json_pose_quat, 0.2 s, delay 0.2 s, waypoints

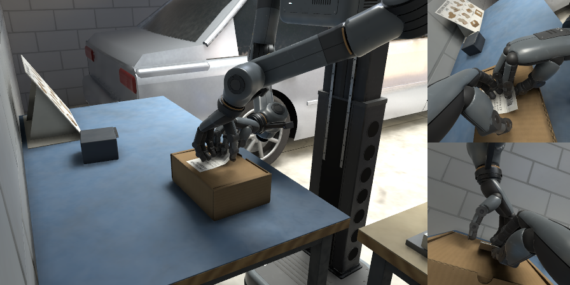R 465 64 907, 72 27 -63, 69 -19 70, 0, tips 17 38 123, 24 50 124, 6 54 123, -13 52 122. L 493 89 912, -6 13 -99, -36 92 14, 52, tips 17 -13 123, 27 -81 124, 6 -81 125, -16 -81 121. Base. Camera 976 830 1306, -49 -79 -38, -85 53 -1
{"right": {"position": [0.465, 0.064, 0.907], "rotation": [0.164, 0.660, 0.617, 0.396], "gripper": 0.000, "thumb": [0.017, 0.038, 0.123], "index": [0.024, 0.050, 0.124], "middle": [0.006, 0.054, 0.123], "ring": [-0.013, 0.052, 0.122]}, "left": {"position": [0.493, 0.089, 0.912], "rotation": [0.018, 0.187, -0.980, -0.070], "gripper": 0.052, "thumb": [0.017, -0.013, 0.123], "index": [0.027, -0.081, 0.124], "middle": [0.006, -0.081, 0.125], "ring": [-0.016, -0.081, 0.121]}, "base": [0.000, 0.000, 0.000]}

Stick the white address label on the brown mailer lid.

{"right": {"position": [0.466, 0.064, 0.905], "rotation": [0.162, 0.662, 0.618, 0.393], "thumb": [0.018, 0.045, 0.121], "index": [0.024, 0.046, 0.123], "middle": [0.006, 0.052, 0.122], "ring": [-0.013, 0.048, 0.120]}, "left": {"position": [0.493, 0.088, 0.897], "rotation": [0.019, 0.187, -0.980, -0.067], "thumb": [0.017, -0.014, 0.124], "index": [0.027, -0.082, 0.125], "middle": [0.006, -0.081, 0.124]}}
